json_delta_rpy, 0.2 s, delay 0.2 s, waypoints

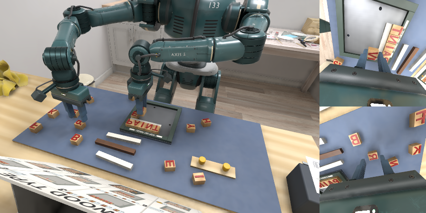R 541 -308 842, -1 -1 -100, -6 -100 1, 42. L 434 -112 851, 0 0 -100, 100 0 0, 29. Base. Camera 894 75 1248, -76 -20 -61, -29 96 5

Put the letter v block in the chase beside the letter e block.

{"right": {"position": {"x": -0.4, "y": -0.1, "z": 0.7}, "rotation": {"roll": -0.1, "pitch": -0.1, "yaw": 0.4}}, "left": {"position": {"x": 0.3, "y": 0.2, "z": -14.7}, "grip": 0.22}, "base": {"forward": -0.1, "left": 0.2, "turn_left": 0.0}}
